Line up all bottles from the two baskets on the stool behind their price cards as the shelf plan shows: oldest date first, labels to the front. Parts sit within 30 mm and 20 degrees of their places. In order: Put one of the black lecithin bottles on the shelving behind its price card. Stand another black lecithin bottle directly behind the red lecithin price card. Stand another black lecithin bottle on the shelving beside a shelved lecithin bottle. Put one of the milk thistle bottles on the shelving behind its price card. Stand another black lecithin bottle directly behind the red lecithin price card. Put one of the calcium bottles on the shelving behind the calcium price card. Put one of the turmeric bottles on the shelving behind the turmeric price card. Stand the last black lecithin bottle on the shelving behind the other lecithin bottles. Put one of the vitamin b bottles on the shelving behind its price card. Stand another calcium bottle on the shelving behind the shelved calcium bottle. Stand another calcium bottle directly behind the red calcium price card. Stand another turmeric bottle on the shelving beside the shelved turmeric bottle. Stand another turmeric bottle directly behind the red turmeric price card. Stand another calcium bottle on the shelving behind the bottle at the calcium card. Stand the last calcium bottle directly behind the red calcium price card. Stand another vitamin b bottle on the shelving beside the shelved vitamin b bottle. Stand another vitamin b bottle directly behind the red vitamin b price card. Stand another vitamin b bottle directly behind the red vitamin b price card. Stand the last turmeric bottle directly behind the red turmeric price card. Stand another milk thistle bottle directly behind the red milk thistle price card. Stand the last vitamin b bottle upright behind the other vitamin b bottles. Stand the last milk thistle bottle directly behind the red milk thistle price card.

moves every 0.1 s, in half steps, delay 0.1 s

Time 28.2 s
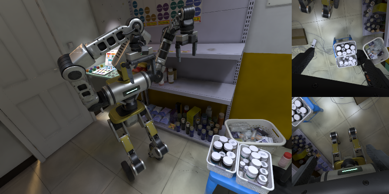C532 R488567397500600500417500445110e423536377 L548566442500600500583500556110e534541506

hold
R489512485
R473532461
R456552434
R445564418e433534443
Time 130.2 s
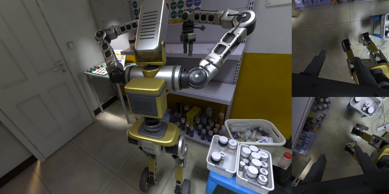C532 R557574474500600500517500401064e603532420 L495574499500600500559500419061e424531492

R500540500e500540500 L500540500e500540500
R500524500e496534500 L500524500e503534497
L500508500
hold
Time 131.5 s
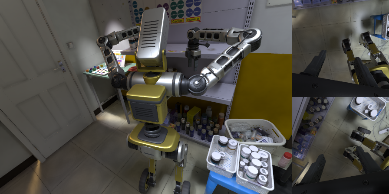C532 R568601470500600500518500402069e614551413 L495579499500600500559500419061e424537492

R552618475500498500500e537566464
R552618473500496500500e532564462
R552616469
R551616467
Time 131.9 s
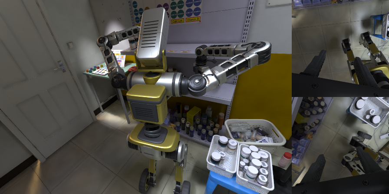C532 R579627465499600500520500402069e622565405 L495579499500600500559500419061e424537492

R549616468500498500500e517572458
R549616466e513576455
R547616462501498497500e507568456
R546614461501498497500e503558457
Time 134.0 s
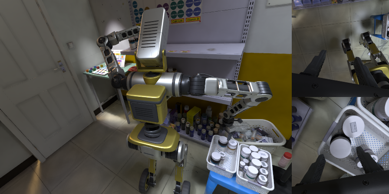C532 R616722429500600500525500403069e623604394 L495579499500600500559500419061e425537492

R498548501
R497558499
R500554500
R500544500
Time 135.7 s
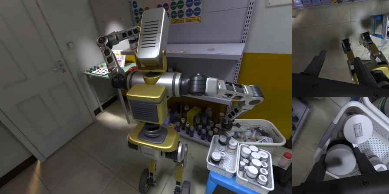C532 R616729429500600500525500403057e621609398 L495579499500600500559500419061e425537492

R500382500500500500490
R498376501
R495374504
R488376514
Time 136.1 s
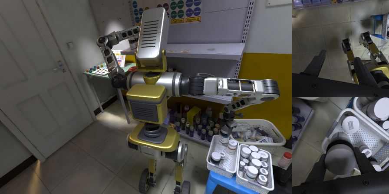C532 R615703430501600500525500403057e623594382 L495579499500600500559500419061e425537492

R481378526
R474382535
R468384542
R464388548
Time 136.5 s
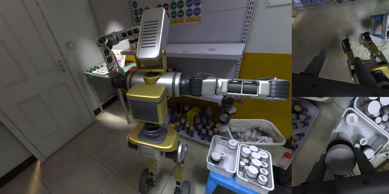C532 R610678436501600500525500403057e620589373 L495579499500600500559500419061e425537492

R460392554
R455394558
R454396559
R453396557
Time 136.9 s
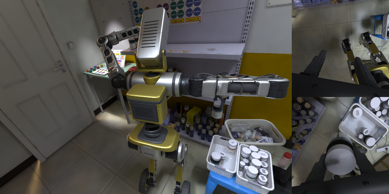C532 R602657446501600500525500403057e622588377 L495579499500600500559500419061e425537492

R449396554e515480570 Le500500500
R446396552e512468573
R444396546
R442396542
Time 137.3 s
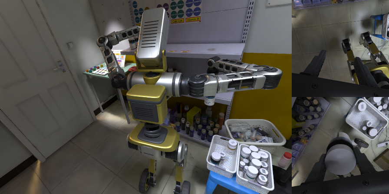C532 R589632458501600500525499403057e625582396 L495579499500600500559500419061e425537491

R441394541
R440394537
R439394535
R438394533
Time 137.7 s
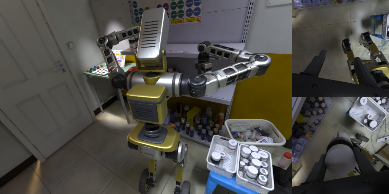C532 R576609466501600499525499403057e622572414 L495579499500600500559500419061e425537491

R437394531e465428565
R436396528e454406546
R439402526e449406533
R447412523e449418522
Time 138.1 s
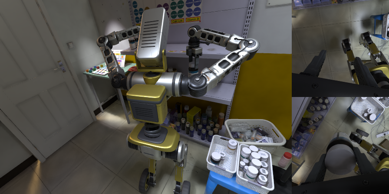C532 R563587472501600499525499403057e612554425 L495579499500600500559500419061e425537492

R461438517501500502500e460440508
R482470508
hold
hold
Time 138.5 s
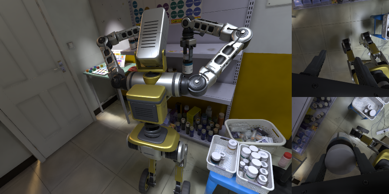C532 R558579474500600500525500403057e607546426 L495579499500600500559500419061e425537492

hold
B500500499
B500500496
B500500491
B500500485
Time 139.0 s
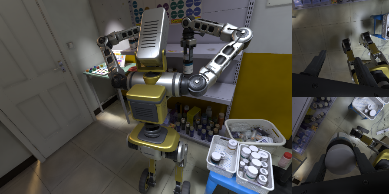C532 R558579473500600500525500403057e607547425 L496579499500600500558500419061e426537492

B500500480
B500500476
R502500499 B500500471
B500500466
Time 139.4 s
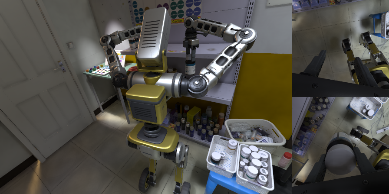C532 R562579469500600500518500402057e608547417 L502579499500600500553500415061e432537497

L502500499 B500500461
B500500457
B500500453
B500500449
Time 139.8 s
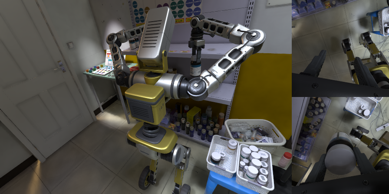C532 R569579461500600500506500400057e608547402 L513579498500600500542500409061e444537504

B500500445
B500500441
B500500437
B500500433
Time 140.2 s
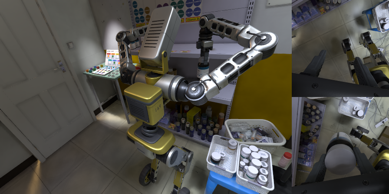C532 R576579449500600500492500400057e607547388 L525579494500600500529500404061e456537510

R501498499 B500500430
B500500428
L501500498 B500500425
B500500422
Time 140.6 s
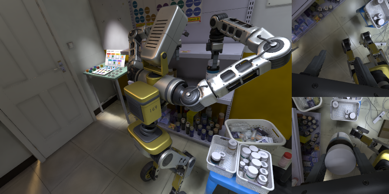C532 R583579431500600500472500404057e600547365 L543579486500600500508500400061e478537515

R498498499 B500500420
B500500418
B500500416
B500500415
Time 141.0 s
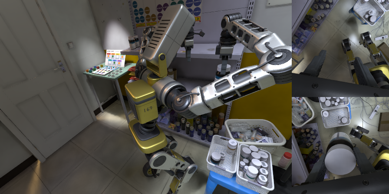C532 R586579407500600500447500415057e582547335 L562579470500600500481500402061e511537515

B500500414
B500500413
B500500412
B500500412
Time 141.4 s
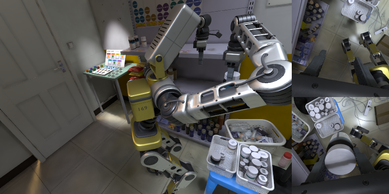C532 R582579383500600500427500432057e561547315 L575579450500600500457500410061e538537507

B500500412
B500500413
B500500413
B500500414
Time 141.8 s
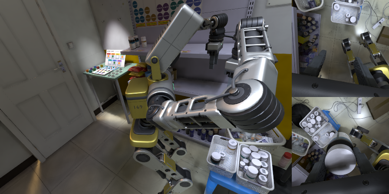C532 R573579361500600500412500453057e534547301 L583579428500600500435500424061e562537492

B500500415
B500500417
B500500418
B500500420
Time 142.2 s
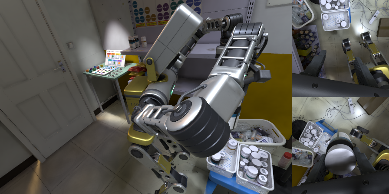C532 R558579343500600500403500477057e506547294 L586579405500600500418500443061e581537473

B500500422
B500500425
B500500428
B500500431
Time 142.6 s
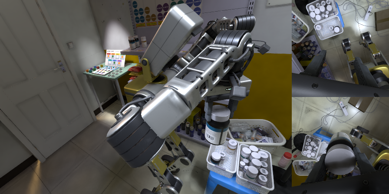C532 R542579330500600500400500500057e480547294 L582579384500600500407500464061e594537451

B500500434
B500500437
L501500501 B500500441
B500500445
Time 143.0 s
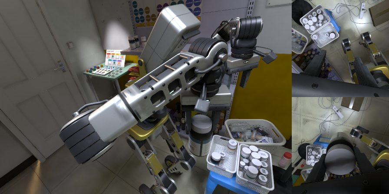C532 R526579322500600500402500519057e459547299 L576579367500600500402500482061e600537432

B500500449
B500500453
B500500457
R502498501 B500500461
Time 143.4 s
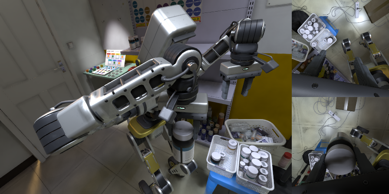C532 R512579318500600500406500534057e444547305 L569579355500600500400500497061e602537416

B500500466
B500500471
B500500476
B500500481
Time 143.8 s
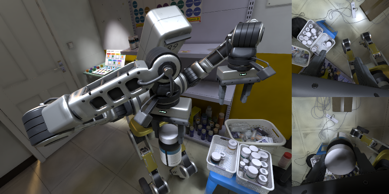C532 R505579317500600500409500542057e436547309 L564579349500600500400500506061e603537409

B500500486
R503500499 L501500503 B500500491
hold
hold
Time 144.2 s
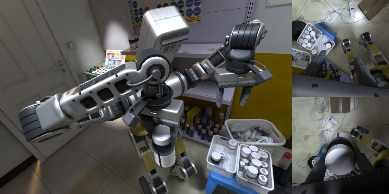C532 R500579316500600500411500546057e432547312 L561579346500600500401500511061e603537404

hold
hold
R500498500500476500500 L515534505
R500498500500452500500 L535568510500498500500
